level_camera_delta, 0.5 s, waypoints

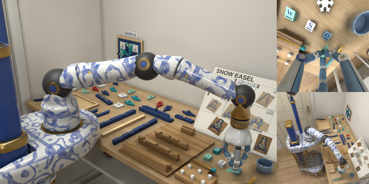R 329 631 904, 2 100 -1, 73 -2 -69, 8, tips 0 -11 146, 11 6 146, -11 6 147. Base. Camera 696, 0 37 93, 100 0 0

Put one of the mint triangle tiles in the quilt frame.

R397438612499467501492t500506497i492495495m509495495
